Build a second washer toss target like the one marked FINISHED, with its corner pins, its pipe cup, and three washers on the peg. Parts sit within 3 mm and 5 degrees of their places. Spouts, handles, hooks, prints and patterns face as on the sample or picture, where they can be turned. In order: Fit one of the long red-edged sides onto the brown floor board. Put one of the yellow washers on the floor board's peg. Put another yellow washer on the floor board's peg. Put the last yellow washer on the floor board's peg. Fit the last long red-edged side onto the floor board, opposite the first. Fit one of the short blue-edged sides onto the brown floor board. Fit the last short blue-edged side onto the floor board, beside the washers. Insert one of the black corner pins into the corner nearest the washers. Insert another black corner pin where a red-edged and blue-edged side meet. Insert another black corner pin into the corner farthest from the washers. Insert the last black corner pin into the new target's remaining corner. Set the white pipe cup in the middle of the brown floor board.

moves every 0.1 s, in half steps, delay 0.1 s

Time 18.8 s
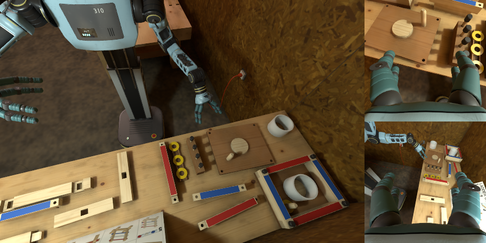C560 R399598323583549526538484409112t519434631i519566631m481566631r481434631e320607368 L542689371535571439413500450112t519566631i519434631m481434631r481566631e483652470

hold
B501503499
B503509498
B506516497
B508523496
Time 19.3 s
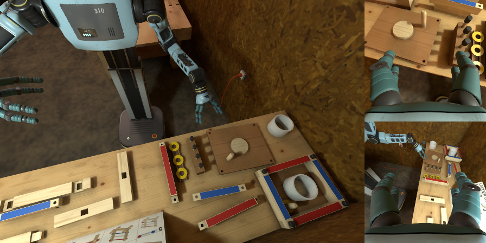C560 R401598323583549526538484409112t519434631i519566631m481566631r481434631e324607367 L544689369535570438413500450112t519566631i519434631m481434631r481566631e487652469

B510529495
B512535493
B514540492
B516545491
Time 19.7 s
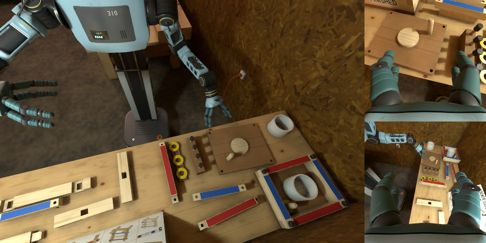C560 R415598319583549524536484408112t519434631i519566631m481566631r481434631e338607366 L559689363534571438412500452112t519566631i519434631m481434631r481566631e503652464

B518550491
B520554490
B521557489
B522560488
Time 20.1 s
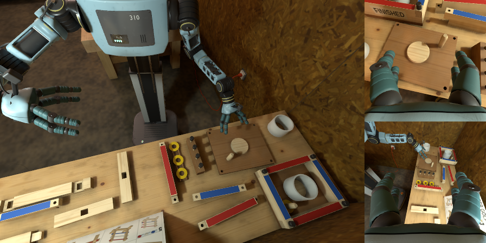C560 R435598313584549522533484407112t519434631i519566631m481566631r481434631e359607362 L580689353532571437411500455112t519566631i519434631m481434631r481566631e527652456

B522563488
B523566488
B524567487
B524567487
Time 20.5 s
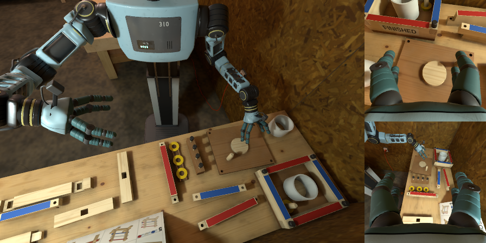C560 R457598307585549519530484406112t519434631i519566631m481566631r481434631e379607359 L603689342530571436409500458112t519566631i519434631m481434631r481566631e549652447

B524567487
B524566487
B523564487
B522563488
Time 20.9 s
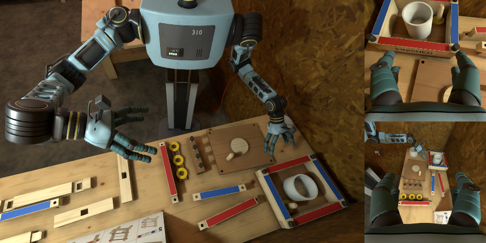C560 R485598297586550515526484405112t519434631i519566631m481566631r481434631e412607351 L632690325527571435407500462112t519566631i519434631m481434631r481566631e587652431

B522560489
B521557489
B519553490
B517549490
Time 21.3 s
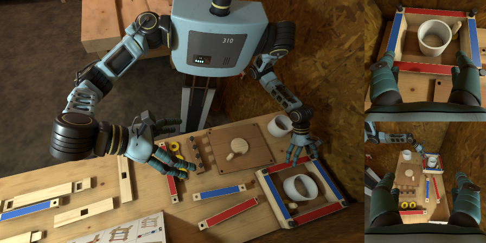C560 R506598288586550512523484404112t519434631i519566631m481566631r481434631e435607345 L654690311524571434406500465112t519566631i519434631m481434631r481566631e613652419

B516544491
B514539492
B512534494
B509528495
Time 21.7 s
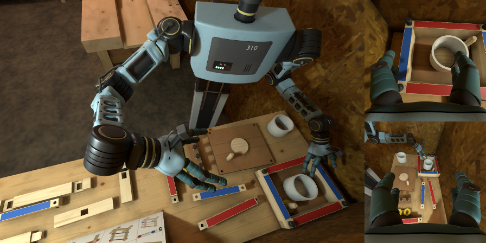C560 R520598282586550510520484403112t519434631i519566631m481566631r481434631e451607341 L669690301523571433405500468112t519566631i519434631m481434631r481566631e630652410

B507522496
B505515497
B503508498
hold
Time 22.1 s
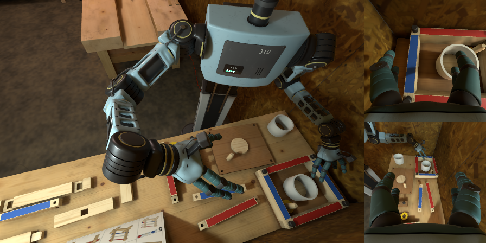C560 R526598279586550509519484403112t519434631i519566631m481566631r481434631e457607339 L675690297522571433405500469112t519566631i519434631m481434631r481566631e637652407

hold
hold
hold
hold
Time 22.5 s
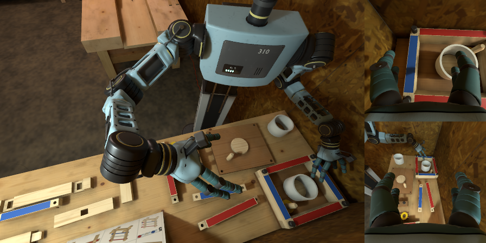C560 R525598280586549509519484403112t519434631i519566631m481566631r481434631e457607339 L674689297522571433405500469112t519566631i519434631m481434631r481566631e637652407

R498512506499506502500t500503500i500497500m500497500r500503500
R491526512501512503500t500512500i500488500m500488500r500512500
R480550520502522505500t500512500
R471570526502530507500t500511500i500489500m500489500r500511500
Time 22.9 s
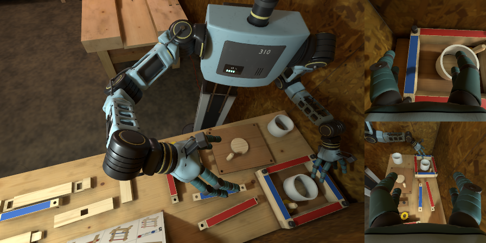C560 R525601280586550506515485402101t519442632i519559632m481559632r481441632e456608341 L675690297522571433405500469112t519566631i519434631m481434631r481566631e637652407

R465590530503540510500t500511499i500490499m500490499r500510499
R462604533505544510500t500511500i500489500m500489500r500511500
R461610537505548510500t500511500i500489500m500489500r500511500
R461612537507548511500t500512500i500488500m500488500r500512500
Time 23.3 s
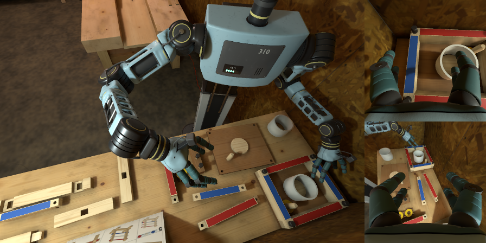C560 R518619285582555484490487401071t519457631i519545631m481545631r481455631e443612360 L674689297522571433405500469112t519566631i519434631m481434631r481566631e637652407

R461612537507548509500t500511500i500489500m500489500r500511500
R461610537507548509500t500505500i500491500m500491500r500509500
R461612537508548507500t500503500i500495500m500495500r500505500
R463612535510548508500t500503499i500497499m500497499r500503499
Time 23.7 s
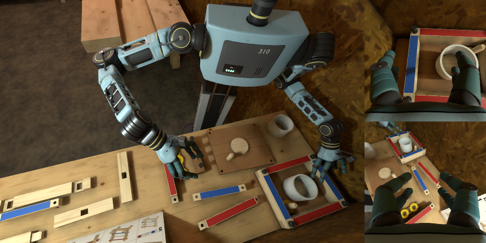C560 R511638290571560464462490408051t519467631i519534631m481534631r481466631e436607377 L674689297522571433405500469112t519566631i519434631m481434631r481566631e637652407

R462612535510548508500t500510498i500488498m500488498r500512498
R462612535510548508500t500501500i500499500m500499500r500501500
R461612537511548506500
R463610537511548506500t500495501
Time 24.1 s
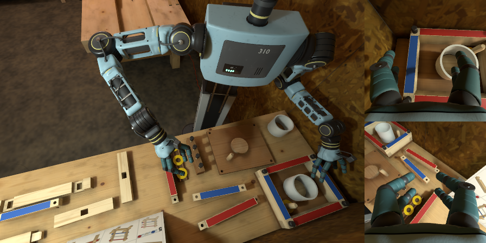C560 R504658295556566450438493422044t519470631i519530631m481530631r481470631e434601385 L674689297522571433405500469112t519566631i519434631m481434631r481566631e637652406

R463610535511548504500i500502500m500502500
R464608534511548504500
R464610534512550502500
R462610533510550502500
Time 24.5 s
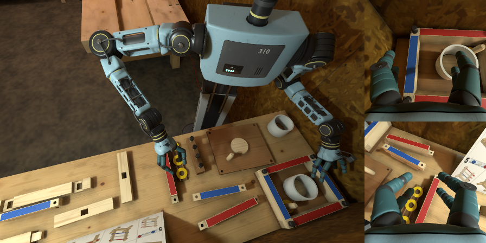C560 R497677300540571441419497441048t519468631i519532631m481532631r481468631e434603387 L674689297522571433405500469112t519566631i519434631m481434631r481566631e637652407

R463612531510550502500e513558511
R464610529510546502500
R470596523508540501500
R478580520506530500500
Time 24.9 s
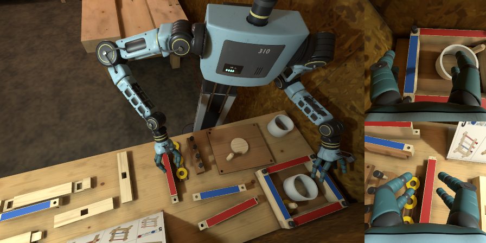C560 R491695305524574437407500464048t519468631i519532631m481532631r481468631e437613389 L674689297522571433405500469112t519566631i519434631m481434631r481566631e637652407

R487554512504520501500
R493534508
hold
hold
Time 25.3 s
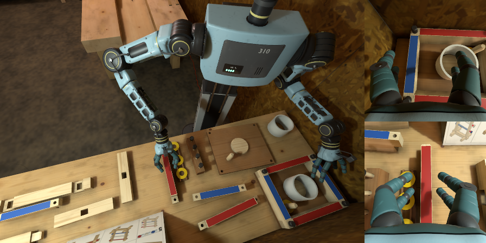C560 R489703306518575437404500472048t519468631i519532631m481532631r481468631e439619390 L674689297522571433405500469112t519566631i519434631m481434631r481566631e637652407

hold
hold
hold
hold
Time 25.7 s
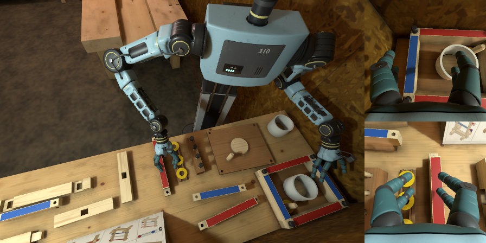C560 R489703306518576437404500472048t519468631i519532631m481532631r481468631e439619390 L674689297522571433405500469112t519566631i519434631m481434631r481566631e637652407

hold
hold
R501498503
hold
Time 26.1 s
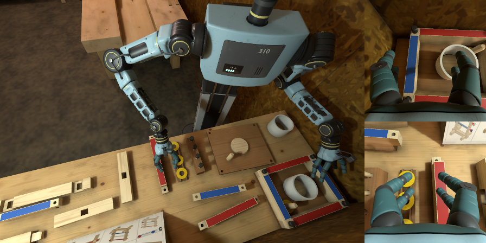C560 R489703307518576437404500472048t519468631i519532631m481532631r481468631e439619390 L674689297522571433405500469112t519566631i519434631m481434631r481566631e637652407

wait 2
R491488507
R479478518
R453478536500498500500
R432486552500496500500
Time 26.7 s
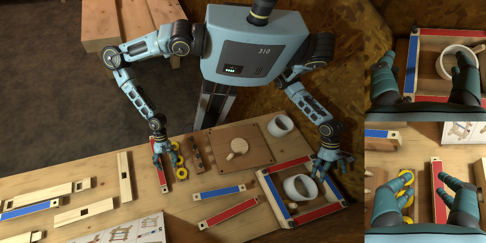C560 R486700309518576437404499472048t519468631i519532631m481532631r481468631e437613391 L674689297522571433405500469112t519566631i519434631m481434631r481566631e637652407

R431502553500494500500
R443516545
R465520530
R483516517e502506518
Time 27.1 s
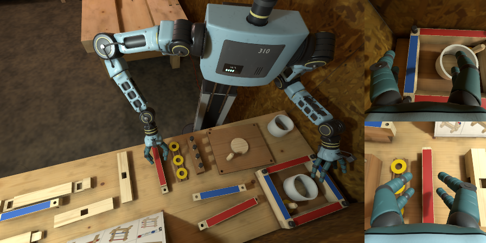C560 R476702317520575437405500470048t519468631i519532631m481532631r481468631e435604393 L674689297522571433405500469112t519566631i519434631m481434631r481566631e637652407

R493508506500500500500
hold
hold
hold
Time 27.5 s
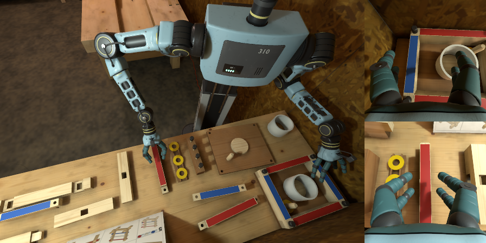C560 R475703317520576438405500470048t519468631i519532631m481532631r481468631e435605394 L674689297522571433405500469112t519566631i519434631m481434631r481566631e637652407

hold
R502514501
R502532501
R500550500e521562525
R499560502e526570527
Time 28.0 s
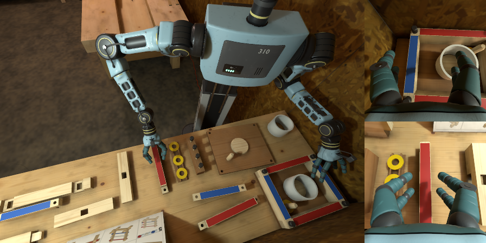C560 R475706317520576437405500470048t519468631i519532631m481532631r481468631e437610397 L674689297522571433405500469112t519566631i519434631m481434631r481566631e637652407

R501558503e526564522
R503550503t500505500i500495500m500495500r500505500e522552515
R502532501e516534508
R502516501t500505500i500495500m500495500r500505500
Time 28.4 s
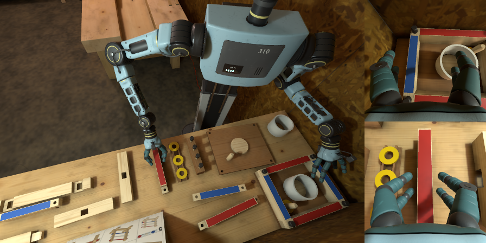C560 R475715317520575437405500470044t519470631i519530631m481530631r481470631e440620400 L674689297522571433405500469112t519566631i519434631m481434631r481566631e637652407

Rt500505500i500495500m500495500r500505500
Rt500505500i500495500m500495500r500505500
Rt500505500i500495500m500495500r500505500
Rt500505500i500495500m500495500r500505500
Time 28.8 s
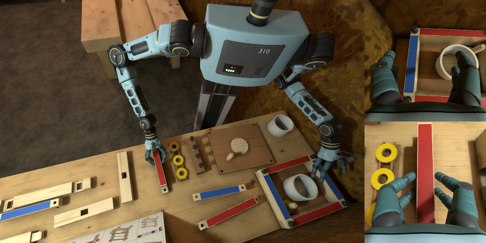C560 R475717317520575437405500470032t519476631i519524631m481524631r481476631e441621400 L674689297522571433405500469112t519566631i519434631m481434631r481566631e637652407

Rt500505500i500495500m500495500r500505500
Rt500501500i500499500m500499500r500505500
Rt500503499i500496499m500496499r500504499
Rt500507498i500490497m500490497r500510497
Rt500511496i500483494m500483494r500515494
Rt500511496i500483494m500483494r500516494
Re504506506
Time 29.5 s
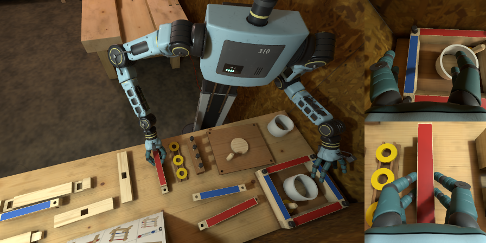C560 R475717317520576438405500470025t519480631i519521631m481521631r481480631e441621400 L674689297522571433405500469112t519566631i519434631m481434631r481566631e637652407

Re509512516
Ri500483494e516520527
Re520524533
Re525528537
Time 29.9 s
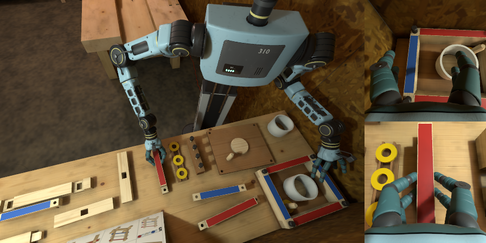C560 R475717317520576438405500470025t519480631i519521631m481521631r481480631e443623403 L674689297522571433405500469112t519566631i519434631m481434631r481566631e637652407

Re530530539
Re536534541
Re543540544
Re555546548
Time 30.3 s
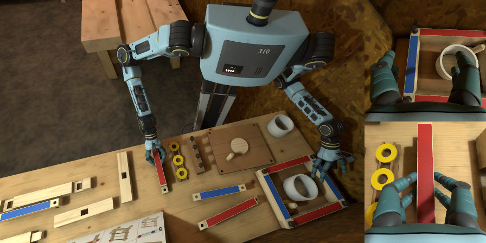C560 R475717317520576438405500470025t519480631i519521631m481521631r481480631e448629410 L674689297522571433405500469112t519566631i519434631m481434631r481566631e637652407

Re570556552
Re568550542
hold
hold
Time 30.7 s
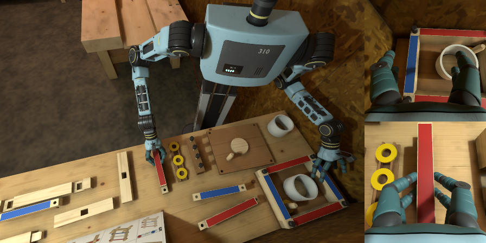C560 R475717317520576438405500470025t519480631i519521631m481521631r481480631e458636417 L674689297522571433405500469112t519566631i519434631m481434631r481566631e637652407

hold
R500500500
hold
hold
R499488502
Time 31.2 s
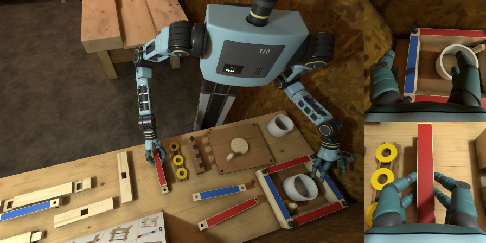C560 R475717317520576437405500470025t519480631i519521631m481521631r481480631e459637417 L674689297522571433405500469112t519566631i519434631m481434631r481566631e637652407

R499472502
R500440500
R502410501
R513388505500494500500
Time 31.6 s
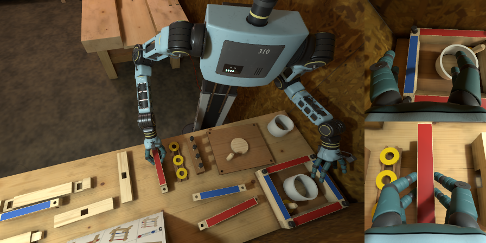C560 R475709317520576438405500470025t519480631i519521631m481521631r481480631e458634420 L674689297522571433405500469112t519566631i519434631m481434631r481566631e637652407

R534378511500488500500
R565392515500476500500
R594418522498466499500
R617448529498456499500
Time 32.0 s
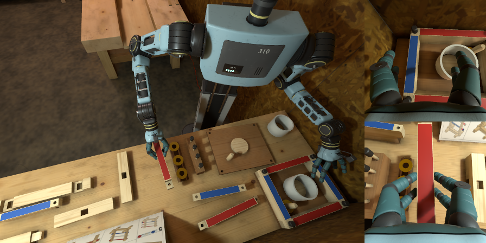C560 R483691319526576440409499459025t519480631i519521631m481521631r481480631e455627424 L674689297522571433405500469112t519566631i519434631m481434631r481566631e637652407

R631472533500452500500
R636486536501448498500
R637494538501448498500
R637498540499448497500
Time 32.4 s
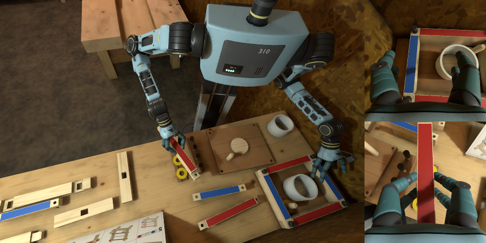C560 R506688325541576450423499436025t519480631i519521631m481521631r481480631e453627420 L674689297522571433405500468112t519566631i519434631m481434631r481566631e637652407

R635498546501448498500
R632498551501448498500
R630498557500446500500
R628498562500448500500
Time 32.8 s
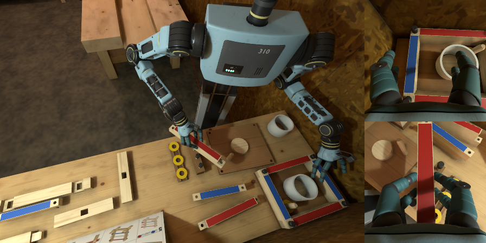C560 R528688333554576464445500416025t519480631i519521631m481521631r481480631e454633414 L674689297522571433405500468112t519566631i519434631m481434631r481566631e637652407

R627498566501448498500
R623498571501448498500
R621498577501448498500
R619498581499450497500
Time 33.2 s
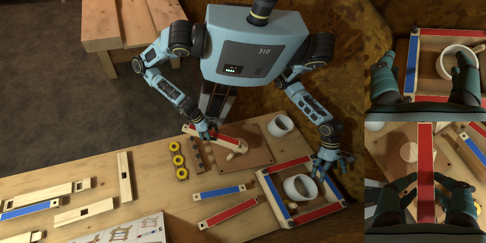C560 R549688345562576481471500404025t519480631i519521631m481521631r481480631e461642409 L675689297522571433405500468112t519566631i519434631m481434631r481566631e637652407

R618498584499450497500
R616498585501450498500
R615500587501450498500
R609520581501452498500
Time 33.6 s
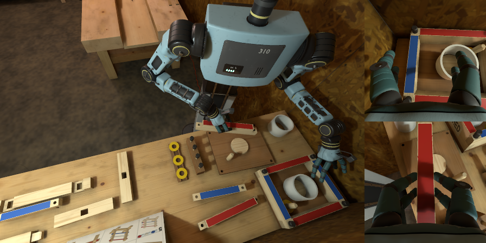C560 R568688359565576499499500400025t519480631i519521631m481521631r481480631e472651406 L675689297522571433405500468112t519566631i519434631m481434631r481566631e637652407

R596548574501458498500
R573576557500466500500
R546596538500478500500
R523594519
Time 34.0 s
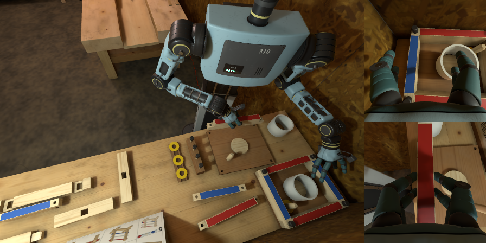C560 R582699369564576512519500402025t519480631i519521631m481521631r481480631e481656402 L675689297522571433405500468112t519566631i519434631m481434631r481566631e637652407

R507576509
R500550504
hold
hold
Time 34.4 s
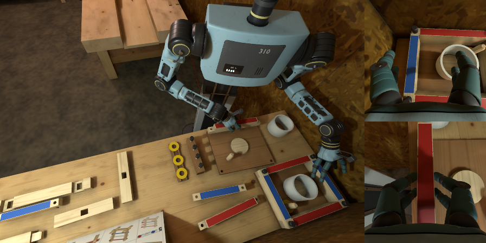C560 R583709370564576513520500402025t519480631i519521631m481521631r481480631e483656401 L675689297522571433405500469112t519566631i519434631m481434631r481566631e637652407

hold
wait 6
R496500500
hold
hold
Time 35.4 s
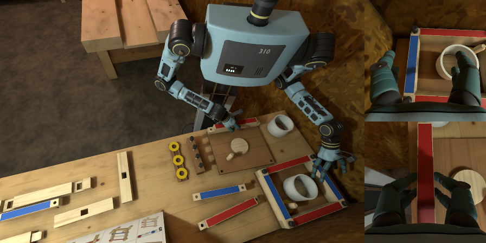C560 R583710370564576513521500402025t519480631i519521631m481521631r481480631e483656401 L675689297522571433405500469112t519566631i519434631m481434631r481566631e637652407

hold
hold
R498502499
R498508499
R498512499498500499500
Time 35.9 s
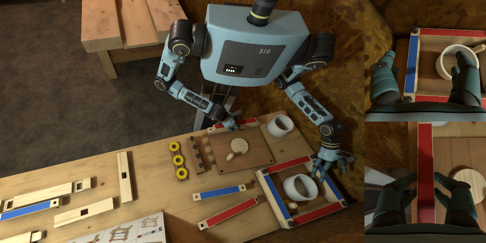C560 R583710370564576513521500402025t519480631i519521631m481521631r481480631e483656401 L675689297522571433405500469112t519566631i519434631m481434631r481566631e637652407

R497512501
R497508501
hold
hold
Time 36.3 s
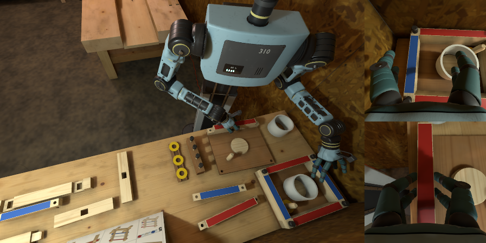C560 R583712370564576513521499402025t519480631i519521631m481521631r481480631e483656401 L675689297522571433405500469112t519566631i519434631m481434631r481566631e637652407

hold
R497500501t500507498i500487496m500487496r500512496
Rt500502500i500496499m500496499r500504499
Rt500499500i500501500m500501500r500499500
Rt500497500i500503500m500503500r500497500
Rt500497500i500503500m500503500r500497500
hold
Ri500501500m500501500r500498500
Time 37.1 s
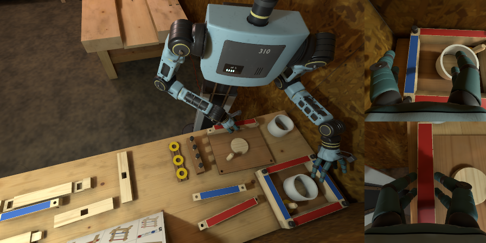C560 R582712370564576513521499402032t519477631i519525631m481525631r481476631e483656401 L675689297522571433405500469112t519566631i519434631m481434631r481566631e637652407

Rt500499500
R500496500t500494500i500505500m500505500r500494500
R500482500t500492500i500507500m500507500r500492500
R498462499t500493500
R491432495499504502500
